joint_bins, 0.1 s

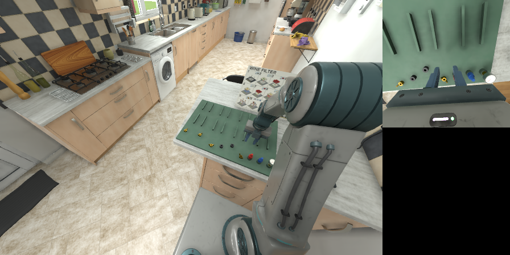R joints -23 22 -19 117 10 42 1, 490 56 93, 0 0 -100, -4 -100 0, 33. Torso joints 582. Base. Camera -6 183 669, 59 27 -76, 42 -91 0

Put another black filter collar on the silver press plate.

120 129 130 129 128 126 138 76 128 128 128 128
